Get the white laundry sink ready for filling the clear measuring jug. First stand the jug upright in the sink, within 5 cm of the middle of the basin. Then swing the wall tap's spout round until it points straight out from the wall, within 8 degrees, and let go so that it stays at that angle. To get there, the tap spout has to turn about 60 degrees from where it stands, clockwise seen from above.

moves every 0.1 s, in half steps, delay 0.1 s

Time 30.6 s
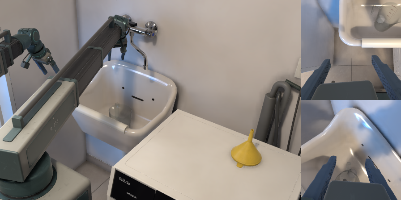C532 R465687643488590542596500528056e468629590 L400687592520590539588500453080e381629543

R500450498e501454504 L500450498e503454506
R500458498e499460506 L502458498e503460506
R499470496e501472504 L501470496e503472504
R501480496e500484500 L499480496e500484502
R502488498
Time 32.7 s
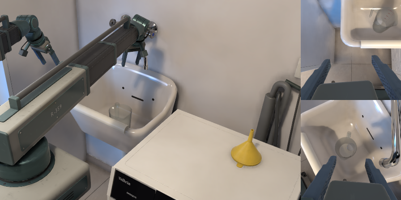C532 R488677600483590539591500541056e492620550 L400677592520591537588500453080e382620544

R590498515500494500500
R575498538500496500500
R531498562500496500500
R487496577
R464496575
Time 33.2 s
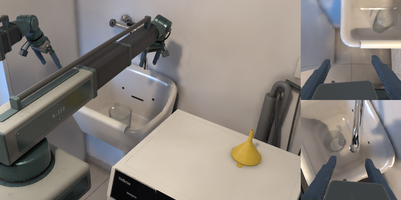C532 R503677611480591538589500546056e505620563 L400677592520591537588500453080e382620544

R466496563500502500494
R475496545
R483496529
R492496513
R498496502
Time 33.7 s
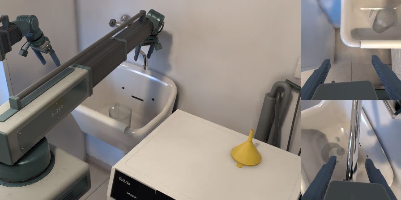C532 R497677622481591538589500545051e500620574 L400677592520591537588500453080e382620544

R500496498502500500494
hold
R500496498500500500494
hold
R502496498500500500494
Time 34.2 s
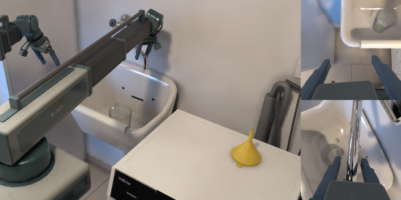C532 R497677622481591538589500545038e500620574 L400677592520591537588500453080e382620544

hold
R500496498500500500494
hold
R500496498500500500494
hold
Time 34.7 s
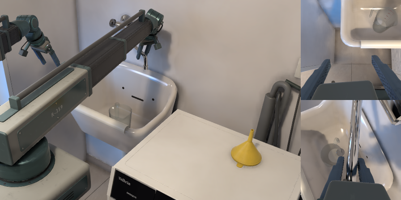C532 R497677622481591538589500545020e500620574 L400677592520591537588500453080e382620544

R499496496502500500494
hold
hold
R495496495500504500500
R488496492500510500494
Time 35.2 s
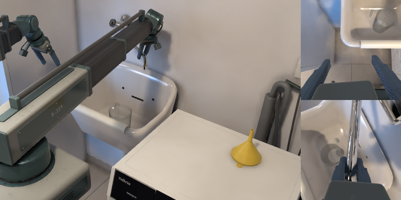C532 R497677622482591538590500544018e500620574 L400677592520591537588500453080e382620544

R478496488500520500500
R469496485500528500500
R465496486500534500500
R463496488500534500500
R462496490500534500500
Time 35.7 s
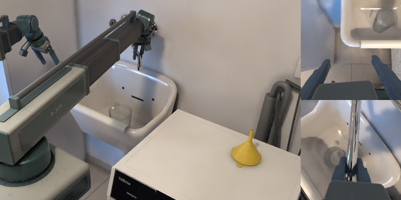C532 R491677620491591541598500522018e487620569 L400677592520591537588500453080e382620544

R460496492500536500500
R461496494500536500500
R461496496500536500500
R462496500500536500500
R462496502500536502500
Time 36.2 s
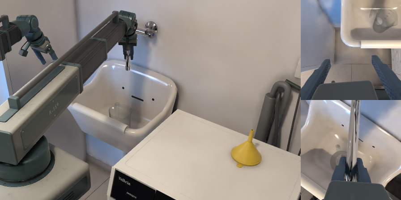C532 R481677620506591542599499488018e470620568 L400677592520591537588500453080e382620544

R462496504500536502500
R465496508500536500500
R467496510500536500500
R469496511500534500500
R475496508500528500500
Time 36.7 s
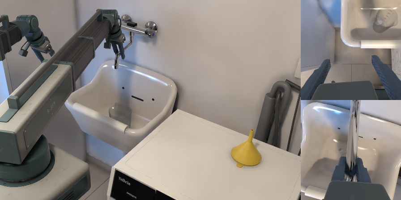C532 R470677622520590538589499454018e455620573 L400677592520591537588500453080e382620544

R483496507500522500500
R490496504500514502500
hold
R500496498
hold
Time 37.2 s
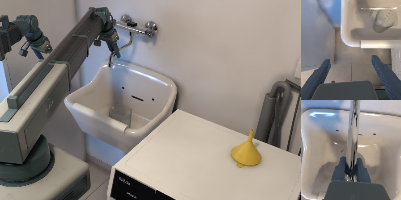C532 R468677624523591535584500445018e451620576 L400677592520591537588500453080e382620544

R500496498500502500532
hold
hold
hold
hold
hold
